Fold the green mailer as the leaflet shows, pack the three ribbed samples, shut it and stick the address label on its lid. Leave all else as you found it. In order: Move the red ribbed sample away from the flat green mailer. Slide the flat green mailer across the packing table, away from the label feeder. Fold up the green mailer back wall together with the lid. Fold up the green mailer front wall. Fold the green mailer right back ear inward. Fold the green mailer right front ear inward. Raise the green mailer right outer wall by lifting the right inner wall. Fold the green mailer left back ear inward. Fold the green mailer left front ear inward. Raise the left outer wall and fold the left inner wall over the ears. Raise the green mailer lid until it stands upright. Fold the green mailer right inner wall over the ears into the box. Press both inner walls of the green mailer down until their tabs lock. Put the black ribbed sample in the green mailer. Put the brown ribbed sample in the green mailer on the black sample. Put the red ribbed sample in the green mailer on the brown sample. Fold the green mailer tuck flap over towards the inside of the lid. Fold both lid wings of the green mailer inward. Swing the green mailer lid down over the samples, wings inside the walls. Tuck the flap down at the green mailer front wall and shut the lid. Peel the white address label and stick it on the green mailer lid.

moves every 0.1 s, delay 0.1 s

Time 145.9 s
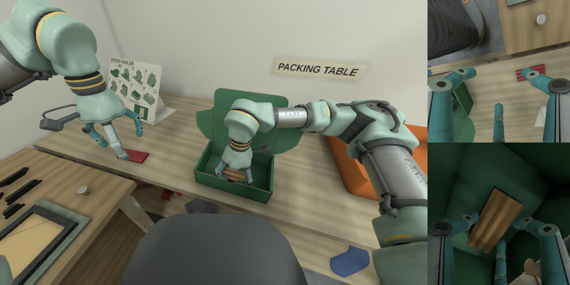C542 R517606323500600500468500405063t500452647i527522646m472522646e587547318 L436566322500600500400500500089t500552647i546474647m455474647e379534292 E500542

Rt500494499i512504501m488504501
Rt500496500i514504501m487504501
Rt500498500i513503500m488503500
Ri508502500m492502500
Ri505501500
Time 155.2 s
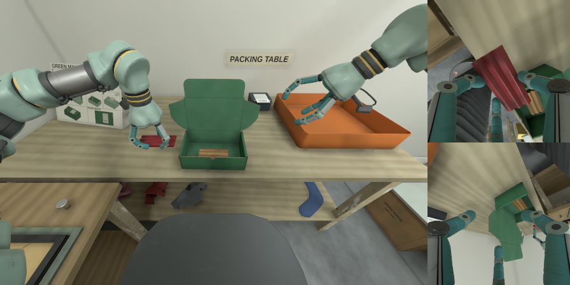C542 R561553353444579527422462451088t500447647i545526647m455526647e627540285 L458581340499600503499497600057t500544644i525480642m475480642e396534307 E500542

R462473545518475513500 L589500502501502499500
R461472543518473514500 L589499502501502499500
R461469541519471515500 L589499503501502500500
R468474533517475513500 L574500502502502500500
R479482520 L546500500
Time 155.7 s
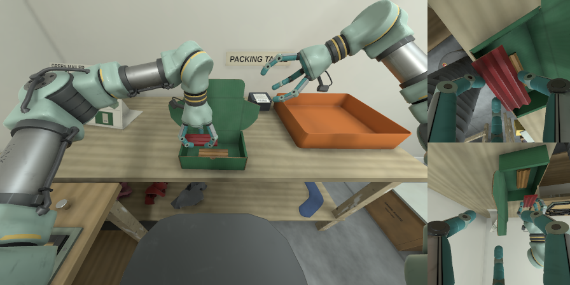C542 R543540371420558517458466416088t500447647i545526647m455526647e612540302 L496581341499600505503495600057t500544644i525480642m475480642e427532319 E500542

R490491507506493504500
R495495500 L504498498i494509497m506509497
hold
L499498499500500499500
L499502501
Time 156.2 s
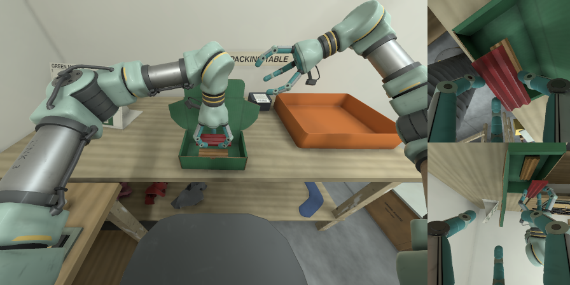C542 R542539372419556516462468413088t500447647i545526647m455526647e609540304 L499581341500600505503495600056t500544644i525480642m475480642e432532320 E500542

L499516511497500499500
L499533520495500500500
L499546520495500500500
L499549514
L499541506
